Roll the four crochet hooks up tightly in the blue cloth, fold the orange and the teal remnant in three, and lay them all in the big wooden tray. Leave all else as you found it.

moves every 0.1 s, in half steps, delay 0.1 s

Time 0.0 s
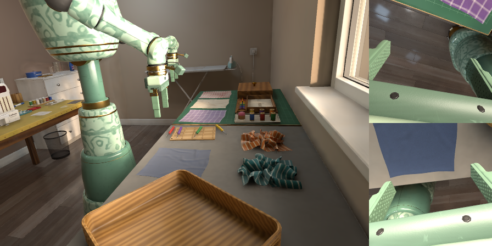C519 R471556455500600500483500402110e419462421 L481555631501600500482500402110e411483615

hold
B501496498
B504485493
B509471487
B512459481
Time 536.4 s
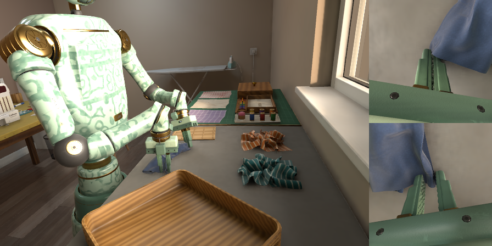C519 R468610445500600500600500492012e411562400 L493608489516591462420534549001e448560572

R496498500500500500495
R496498500
R496500500500500500495
R496500500
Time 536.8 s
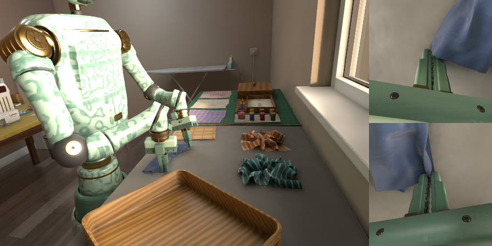C519 R467610445500600500600500492002e411562400 L493608489516591462420534549001e448560572

hold
hold
hold
hold
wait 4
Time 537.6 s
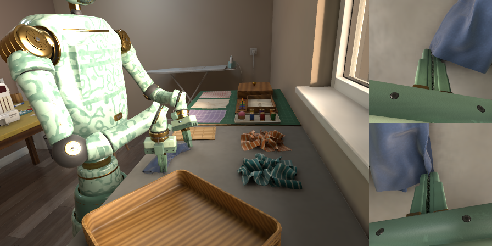C519 R467610445500600500600500492002e410562400 L493608489516591462420534549001e448560572

hold
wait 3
R497498499500502500500 L502500499
R499498498500506500500 L502500499501498497500
R501496497500510500500 L502498499
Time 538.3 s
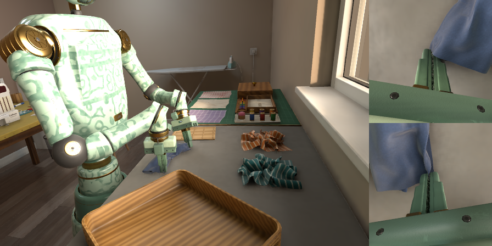C519 R467610445500600500600500491002e410562399 L494608489516591462420535549001e448560572

R501496497498514501500 L502498499501498497500
R502496499500514500500 L506498498501498497500
R503496498500514500500 L506500498501498497500
R502496496500514500500 L504500500502496496500
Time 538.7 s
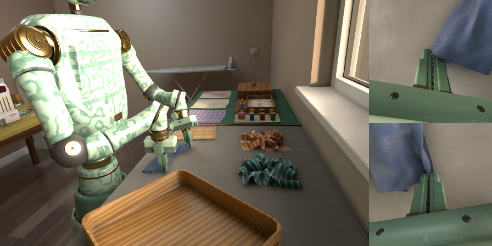C519 R467609445500600500598500482002e410563400 L494608488518591463420536548001e448560572

R502496496500514500500 L504500500501496494500
R502498496500514500500 L504498500
R504500495500516500500 L505498497500498496500
R504500495500516500500 L506498498500498496500
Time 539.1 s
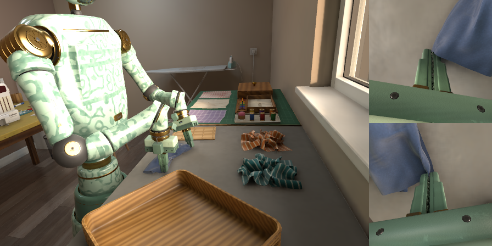C519 R468609444500600500596500471002e410563400 L496608488522591464420538547001e448561571

R502498496500514500500 L505500497498498494500
R502498496500514500500 L506498498498498494500
R504500495500514500500 L505498497500498496500
R504500495500512500500 L503500498500498496500
